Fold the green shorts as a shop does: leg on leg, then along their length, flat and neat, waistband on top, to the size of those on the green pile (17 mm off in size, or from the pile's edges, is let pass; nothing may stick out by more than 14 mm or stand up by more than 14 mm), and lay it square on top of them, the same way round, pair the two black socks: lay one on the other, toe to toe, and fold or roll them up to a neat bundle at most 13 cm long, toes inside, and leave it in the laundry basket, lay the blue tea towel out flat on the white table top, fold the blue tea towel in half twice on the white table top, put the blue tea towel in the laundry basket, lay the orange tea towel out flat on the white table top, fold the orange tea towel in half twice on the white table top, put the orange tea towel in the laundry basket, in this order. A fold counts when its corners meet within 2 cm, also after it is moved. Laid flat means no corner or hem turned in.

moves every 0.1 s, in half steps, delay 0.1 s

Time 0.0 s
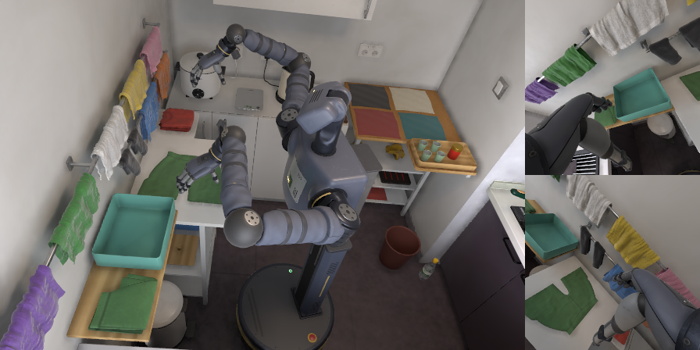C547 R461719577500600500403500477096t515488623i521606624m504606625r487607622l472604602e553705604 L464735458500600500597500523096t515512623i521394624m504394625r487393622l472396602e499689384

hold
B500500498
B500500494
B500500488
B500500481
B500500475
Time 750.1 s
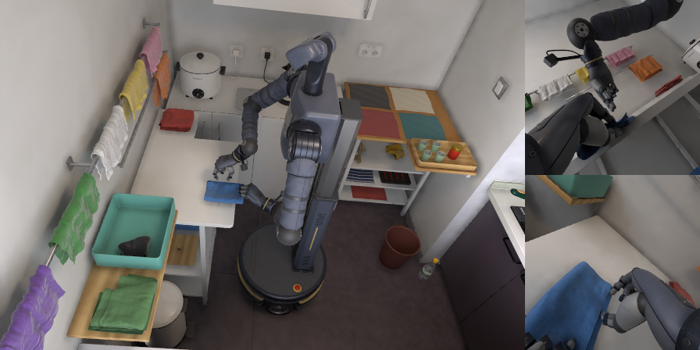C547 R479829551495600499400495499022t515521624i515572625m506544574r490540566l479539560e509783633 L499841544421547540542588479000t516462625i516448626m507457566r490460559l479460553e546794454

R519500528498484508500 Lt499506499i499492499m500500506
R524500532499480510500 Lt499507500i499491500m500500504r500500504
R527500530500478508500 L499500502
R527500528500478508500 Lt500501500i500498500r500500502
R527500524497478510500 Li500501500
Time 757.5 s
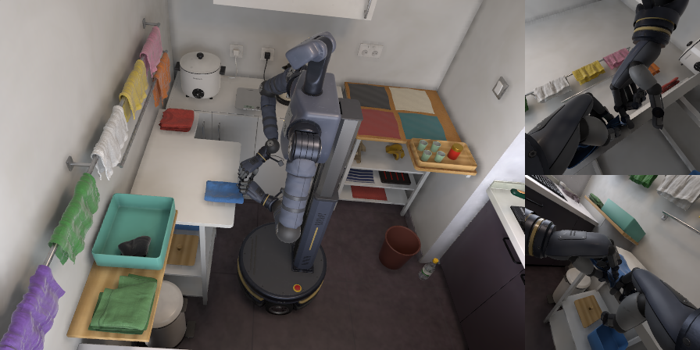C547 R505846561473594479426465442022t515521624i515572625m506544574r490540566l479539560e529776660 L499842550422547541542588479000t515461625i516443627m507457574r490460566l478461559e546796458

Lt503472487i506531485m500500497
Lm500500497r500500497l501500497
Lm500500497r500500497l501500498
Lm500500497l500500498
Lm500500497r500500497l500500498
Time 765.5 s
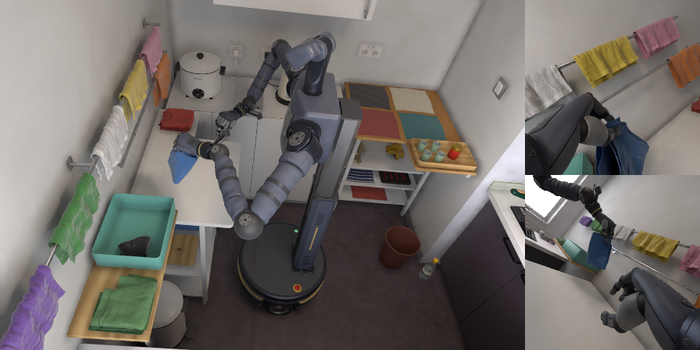C547 R473806602453571447453429447022t515521624i515572625m506544574r490540566l479539560e540734685 L435764532453578540576559473000t515462625i516446626m507455563r490457556l478458551e506752431

L473448462501508498500
L473456462501508498500
L474468460501508498500
L474480458501510498500
L475490454501510498500
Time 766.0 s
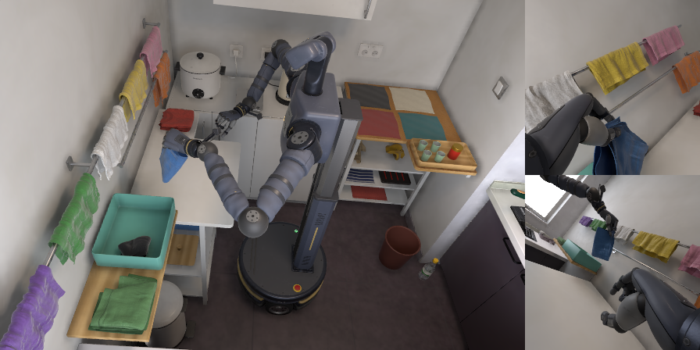C547 R473806602453571447453429447022t515521624i515572625m506544574r490540566l479539560e540734685 L429752522458579544575558468000t515462625i516446626m507455563r490457556l478458551e509739425

L475496449500508500500
L474500445500508500500
L474500443500510500500e519458484
L478498446500508500500e519458484
L479498449499506502500e515474490
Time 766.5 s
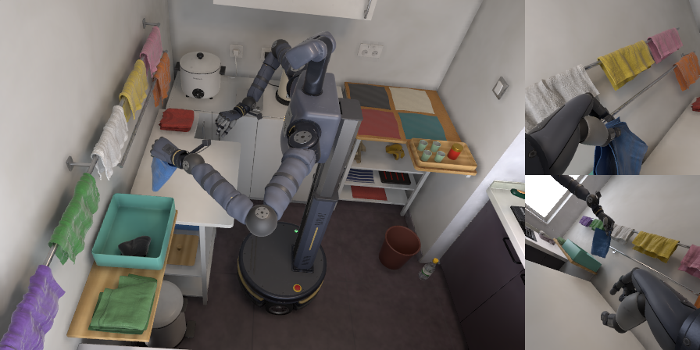C547 R473805602453571447453429447022t515521624i515572625m506544574r490540566l479539560e540734685 L422751507462579548572558462000t515462625i516446626m507455563r490457556l478458551e514730420

L479500449500506500500e515496492
L478500446500508500500
L476500444500510500500
L472498443499510502500
L472500443501510502500
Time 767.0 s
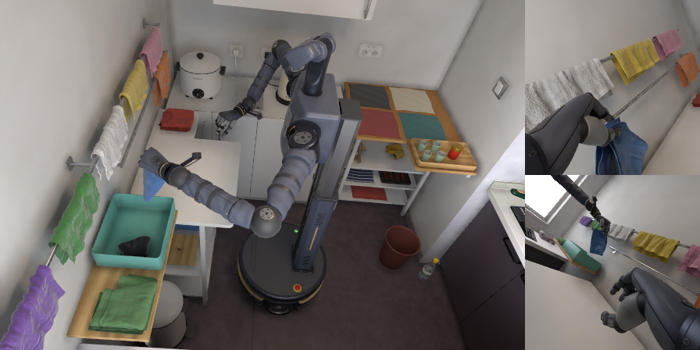C547 R473805602453571447453429447022t515521624i515572625m506544574r490540566l479539560e541734685 L416751493464579550569558457000t515462625i516446626m507455563r490457556l478458551e517729418

L471502440501510502500
L469506440501510502500
L467512439499510502500
L466520443499510502500
L465526453499510502500
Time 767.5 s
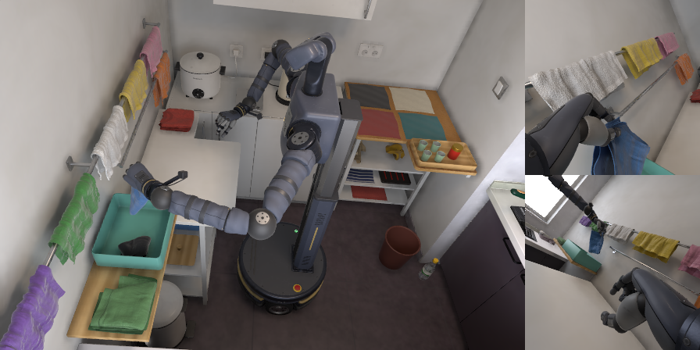C547 R473805602453571447453429447022t515521624i515572625m506544574r490540566l479539560e541734685 L408753477468578554564560452000t516462625i516446626m507455563r490457556l478458551e514735421

L467532470500510500500
L466536487
L468542497
L468550502e469516529
L471550500
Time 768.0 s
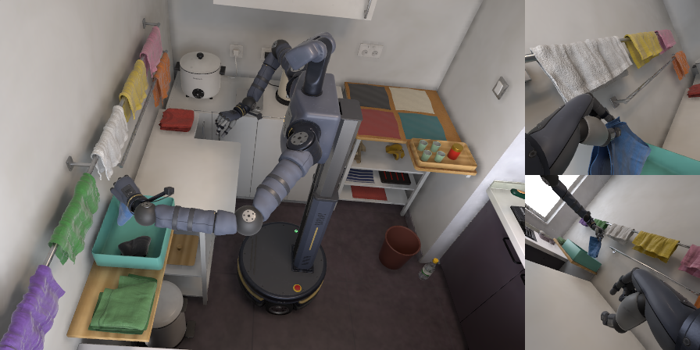C547 R473806602453571447453429447022t515521624i515572625m506544574r490540566l479539560e541734685 L399763471471578556561560448000t516462625i516446626m507455563r490457556l478458551e505742428

L475542499
L484532500e483524524
L492516500
hold
hold
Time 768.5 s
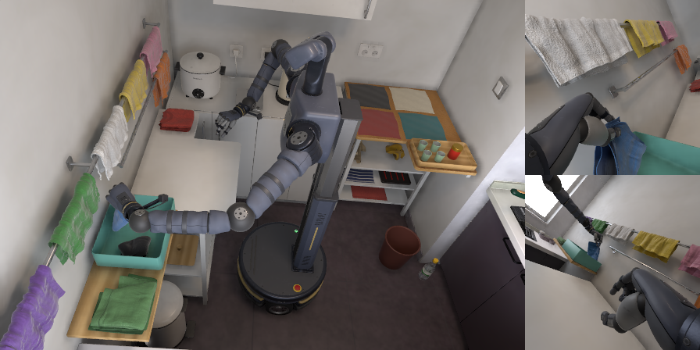C547 R473806602453571447453429447022t515521624i515572625m506544574r490540566l479539560e540734685 L394771471471578556561560448000t516462625i516446626m507455563r490457556l478458551e499746434

hold
hold
hold
L502498501
hold
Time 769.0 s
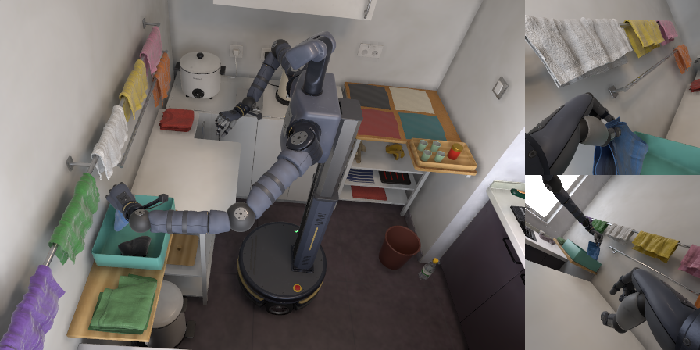C547 R473806602453571447453429447022t515521624i515572625m506544574r490540566l479539560e540734685 L394771471470578556561560448000t516462625i516446626m507455563r490457556l478458551e499746434

hold
hold
hold
hold
hold
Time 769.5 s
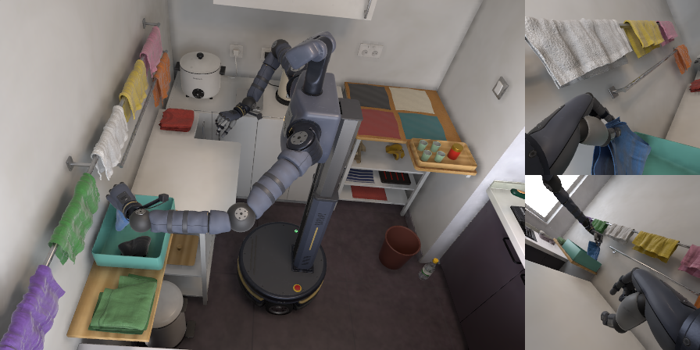C547 R473806602453571447453429447022t515521624i515572625m506544574r490540566l479539560e540734685 L394771471470578556561560448000t516462625i516446626m507455563r490457556l478458551e499746434

hold
hold
hold
hold
hold
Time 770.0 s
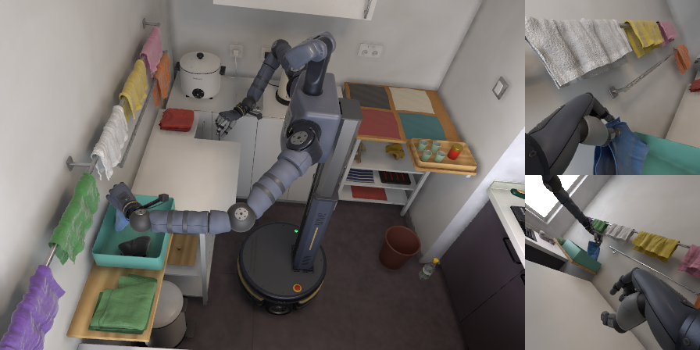C547 R473805602453571447453429447022t515521624i515572625m506544574r490540566l479539560e540734685 L394771471470578556561560448000t516462625i516446626m507455563r490457556l478458551e499746434

L494504500
L487510501
L481514503501500502500
L479518502
L482520503
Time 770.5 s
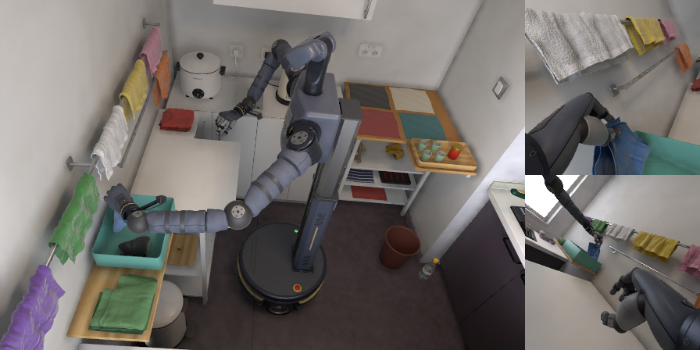C547 R473805602453571447453429447022t515521624i515572625m506544574r490540566l479539560e540734685 L391773471470577556560561449000t516462625i516446626m507455563r490457556l478458551e497747437

L488520505
L495518511500498500500
L501516519499494498500
L505514526499494498500
L509514529499494498500
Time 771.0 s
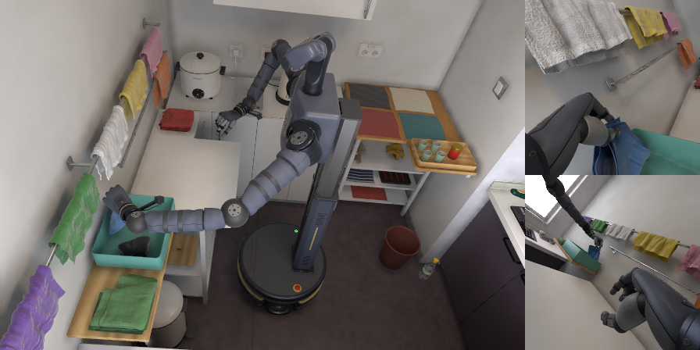C547 R473806602453571447453429447022t515521624i515572625m506544574r490540566l479539560e540734685 L389778474469578555562560450000t516462625i516446626m507455563r490457556l478458551e494749440

L509514527499492498500
L513514520499492496500
L520512516498492493500
L528512512498490493500
L532510511498490493500e532486465
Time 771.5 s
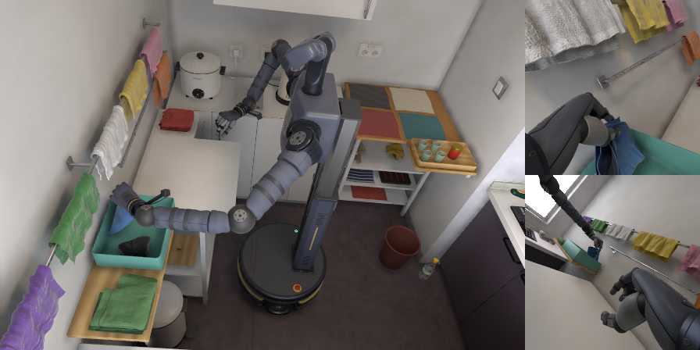C547 R473806602453571447453429447022t515521624i515572625m506544574r490540566l479539560e540734685 L392782480469580552567557453000t515462625i516446626m507455563r490457556l478458551e500751436

L533512509498490493500
L527514507496492491500
L525518507497492489500
L523518506497492489500
L523520506497492489500
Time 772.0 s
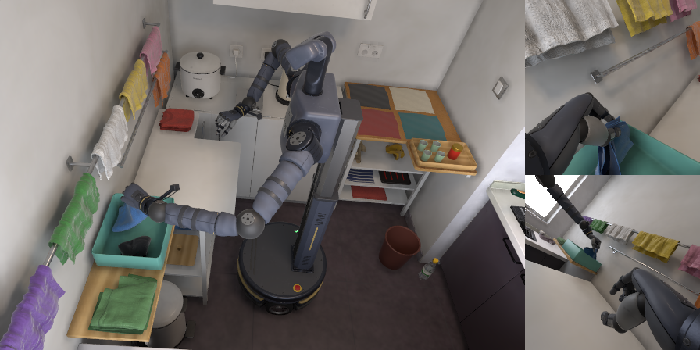C547 R473806602453571447453429447022t515521624i515572625m506544574r490540566l479539560e540734685 L401786483471584547576550458000t515462625i516446626m507455563r490457556l478458551e507748429

L522520504497494489500
L522520504497494489500
L520522503497492489500
L518522503497492489500
L518524503497492487500
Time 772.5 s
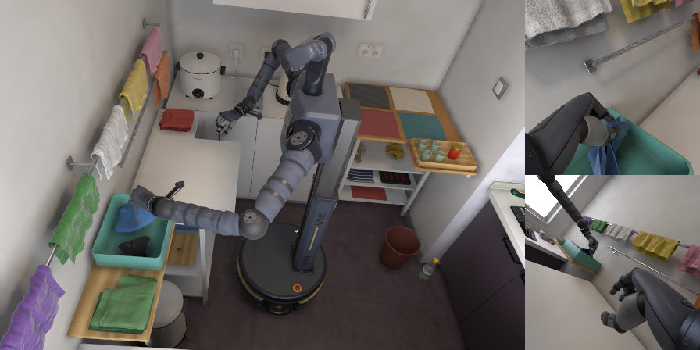C547 R473805602453571447453429447022t515521624i515572625m506544574r490540566l479539560e540734685 L406792484477587543584540463000t515462625i516446626m507455563r490457556l478458551e509743426

L520524503497492487500
L518524503499492489500
L518524503499492489500
L516526502497492487500e492478500
L514526502497492487500e487476503
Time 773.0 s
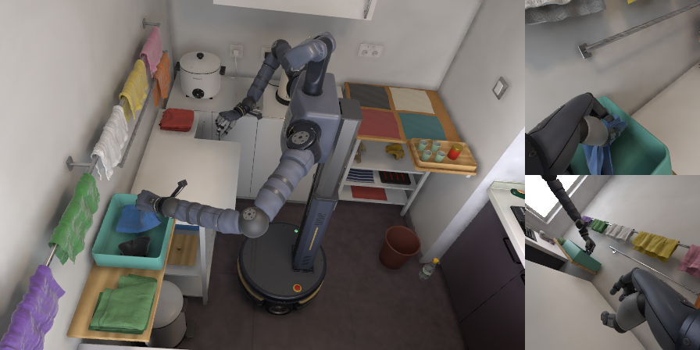C547 R473805602453571447453429447022t515521624i515572625m506544574r490540566l479539560e540734685 L412799484484590540590530469000t515462625i516446626m507455563r490457556l478458551e509739424

L512528501497492487500
L512528501499492487500
L510526501499494489500
L510524501498494491500
L508520500498496493500
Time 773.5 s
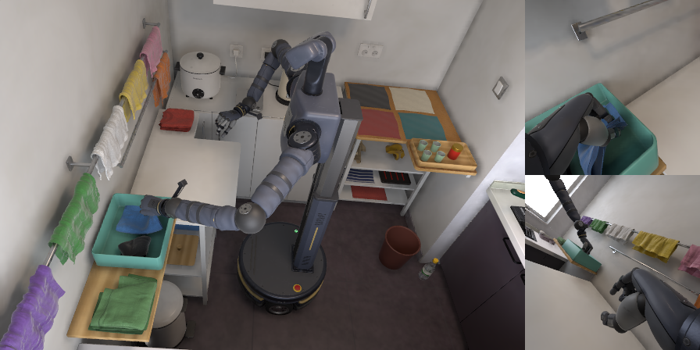C547 R473806602453571447453429447022t515521624i515572625m506544574r490540566l479539560e540734685 L415805485491592538595520474000t515462625i516446626m507455563r490457556l478458551e506735425

L504516501500496494500
hold
hold
L501500498
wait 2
Lt503471487
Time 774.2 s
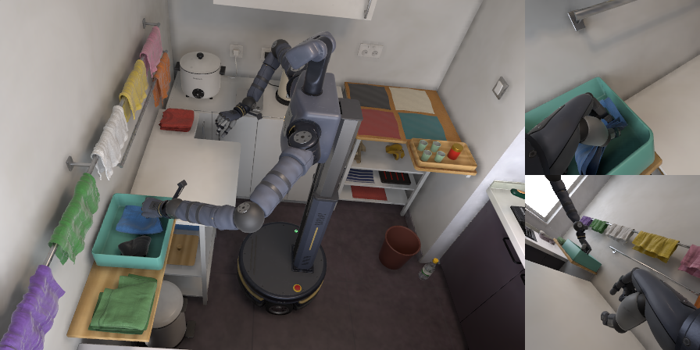C547 R473805602453571447453429447022t515521624i515572625m506544574r490540566l479539560e540734685 L416809485493592538596516477000t515462625i516446626m507455563r490457556l478458551e505735426

Lt502479491i504520491m500501502r500501502l500501501
Lt501496497i501503497m500501506r500502506l501501503
L502500501t500507499i499488500m500502508r500502505l501502507
Lt500509499i499489499r500502507l500501505
Lt500510500i499489499m500500502r500501505
Lt500505501i499497500m500500502r500501503l500500502
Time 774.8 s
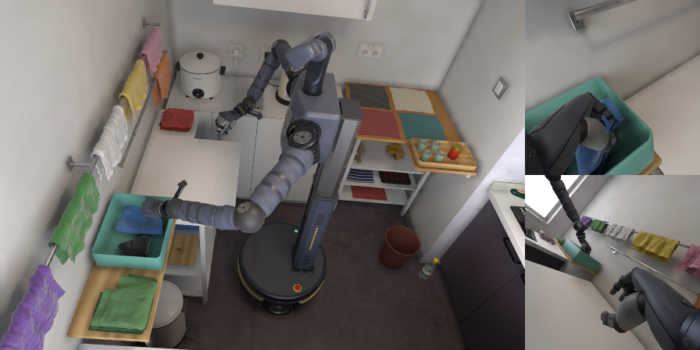C547 R473805602453571447453429447022t515521624i515572625m506544574r490540566l479539560e540734685 L416809485493592537596516477007t515468624i516437625m507457571r490460564l478460557e505735426

Lt500501501r500500502
Lt500499500m499500502
Lm499499502l500500501
Li500501500
hold
Lm500500501l501500501
L502500501
hold
L502500499
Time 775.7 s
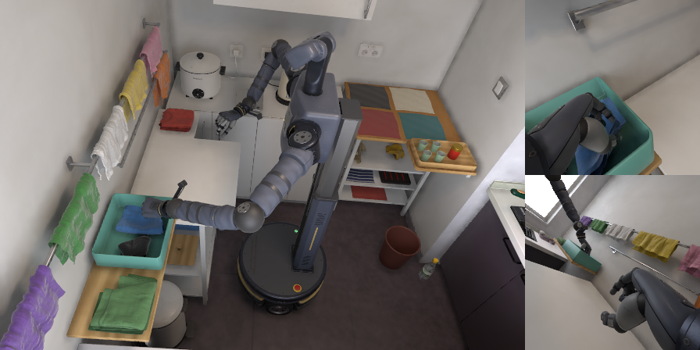C547 R473806602453571447453429447022t515521624i515572625m506544574r490540566l479539560e540734685 L416809485494592538596516477010t515471624i515435626m506457574r490460567l479461560e505735426

hold
hold
hold
L502496501
L504488499
L507480498
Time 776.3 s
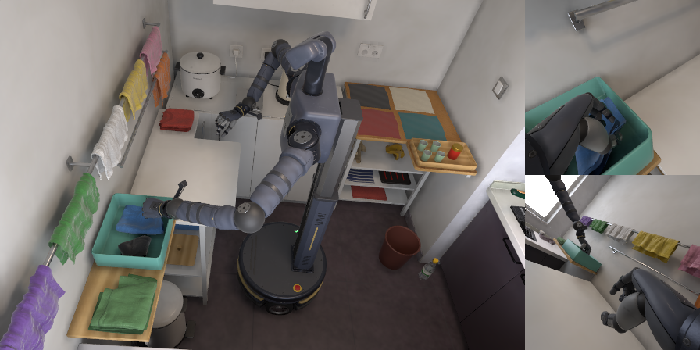C547 R473806602453571447453429447022t515521624i515572625m506544574r490540566l479539560e540734685 L417809485494592538596516477010t515471624i515435626m506457574r490460567l479461560e506734426

L507476496
L504474495499502502500
L500472494501502502500
L496472493501500504500
L494472490500500506500
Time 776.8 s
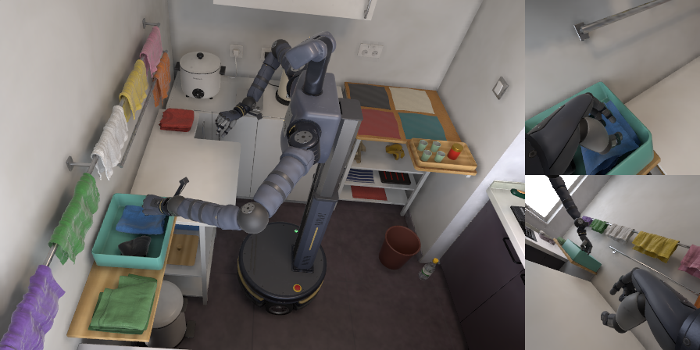C547 R473805602453571447453429447022t515521624i515572625m506544574r490540566l479539560e540734685 L418803483493592538596517476010t515471624i515435626m506457574r490460567l479461560e508732423

L493476488500500508500
L491480487500500508500
L487482488501500511500
L483484487501500511500
L480488488501500511500
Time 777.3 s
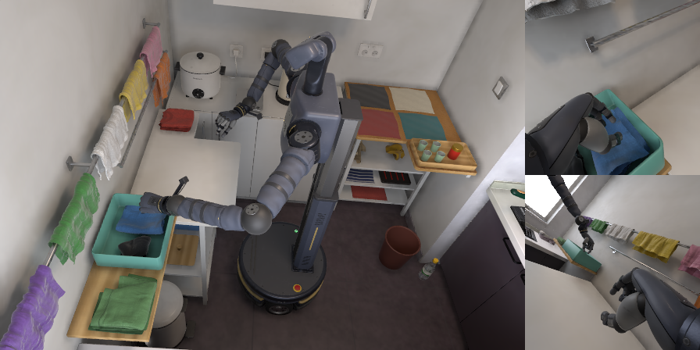C547 R473805602453571447453429447022t515521624i515572625m506544574r490540566l479539560e540734685 L415796480486591538594524477010t515471624i515435626m506457574r490460567l479461560e511731422

L478490488501500511500
L482494491500500508500
L486498492500500506500
hold
hold
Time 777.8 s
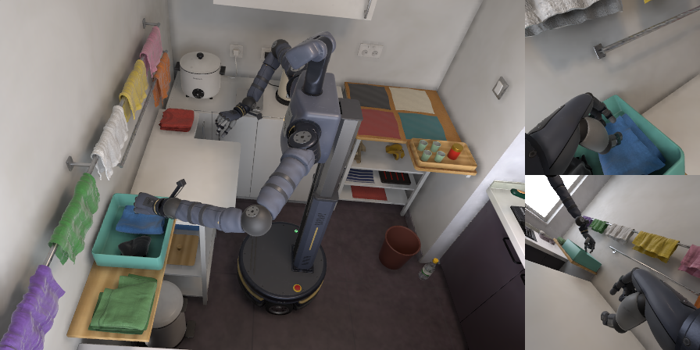C547 R473805602453571447453429447022t515521624i515572625m506544574r490540566l479539560e540734685 L410794478478590538592532477010t515471624i515435626m506457574r490460567l479461560e511734422

hold
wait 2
L499500498498498499500t500509500i500492500
L497500495497496497500t500517500i500483500e491480502
L495502495495494495500t500524500i500476500
L493504494493492494500t500526500i500474500
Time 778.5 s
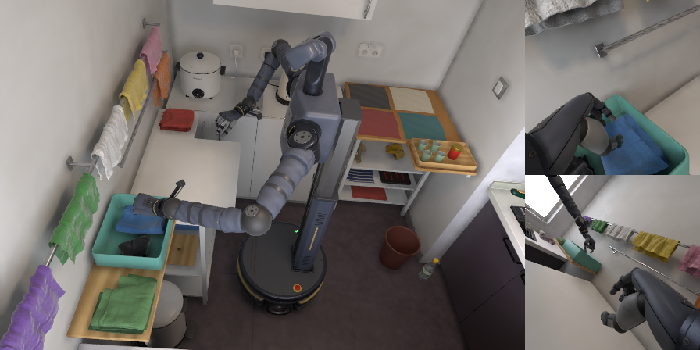C547 R473805602453571447453429447022t515521624i515572625m506544574r490540566l479539560e540734685 L409794477478590537592531478021t515478624i515428626m506457574r490460567l479461560e510732422

L494504492491492493500t500525499i500478499
L494504490491490493500t500517498i500484497
L495504488491490493500t500509498e486484506
L493504488491490493500t500503499i500497499
L492502490491490493500
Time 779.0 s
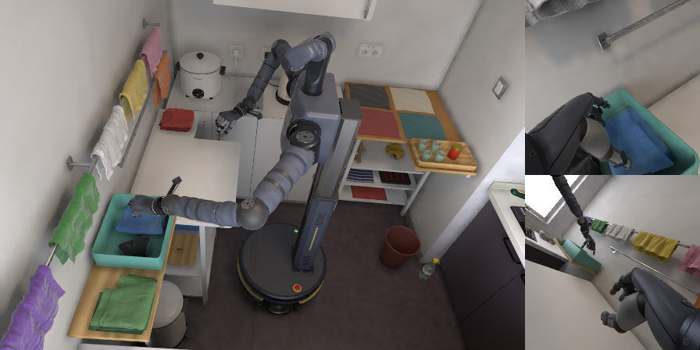C547 R473806602453571447453429447022t515521624i515572625m506544574r490540566l479539560e540734685 L408796474481594529595525483070t515511623i515395624m506457574r490460567l479461560e507727424

L492504490493490494500
L492504490493490494500
L492504490491490493500
L494504490491490493500
L494504490491490493500
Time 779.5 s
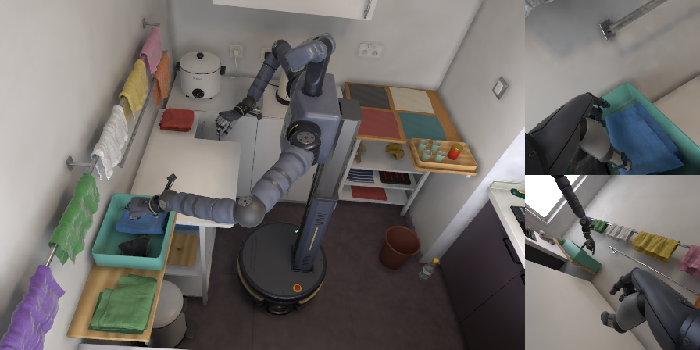C547 R473805602453571447453429447022t515521624i515572625m506544574r490540566l479539560e541734685 L406797471485597521598518491072t515512623i515395624m506457574r490460567l479461560e504727425

L492504490491492493500
L492504490491492493500
L492504490491490493500
L492504492491490493500
L492504490491490493500
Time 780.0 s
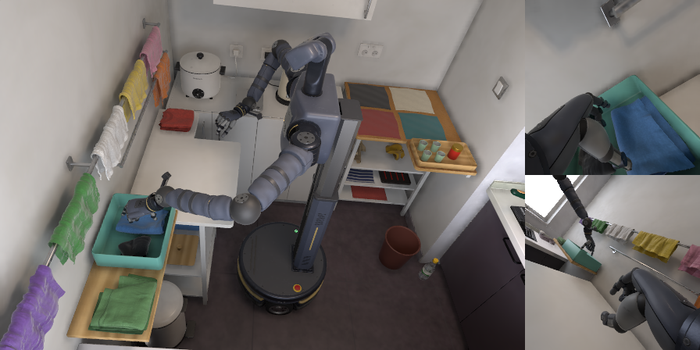C547 R473806602453571447453429447022t515521624i515572625m506544574r490540566l479539560e541734685 L404798468489599512599511498072t515512623i515395624m506457574r490460567l479461560e501726427

L494506490491490493500
L494506490491490493500
L494504490491490493500
L492504490493492494500
L494504492493492494500
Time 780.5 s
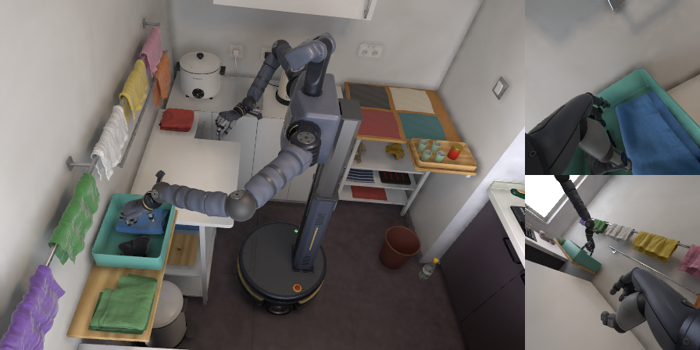C547 R473806602453571447453429447022t515521624i515572625m506544574r490540566l479539560e541734685 L403800465495600504600505507072t515512623i515395624m506457574r490460567l479461560e498726430

L496504493493492494500
L497502495
L499500498498498499500
hold
L500500500
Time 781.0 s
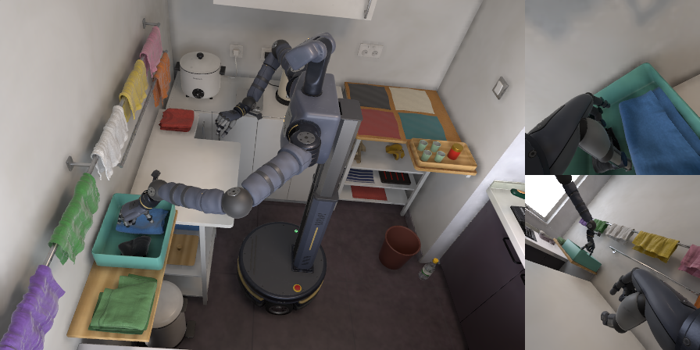C547 R473806602453571447453429447022t515521624i515572625m506544574r490540566l479539560e541734685 L402800463498600500599502512072t515512623i515395624m506457574r490460567l479461560e495726432

hold
hold
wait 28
L500504500
L500508500
L500514500501500498500
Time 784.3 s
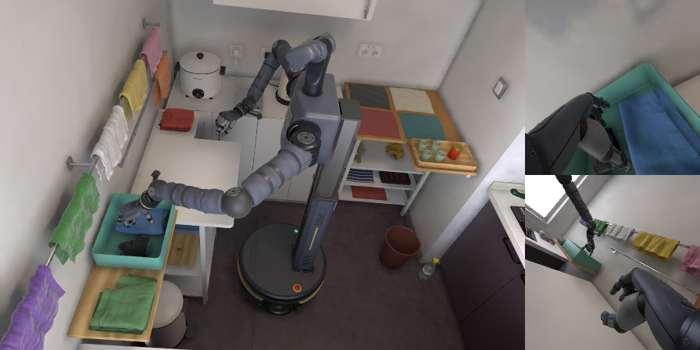C547 R473805602453571447453429447022t515521624i515572625m506544574r490540566l479539560e541734685 L402801463498600499599502512072t515512623i515395624m506457574r490460567l479461560e495726433

L500518500
L500520500
L500520500
L500518500
L500516500501500498500
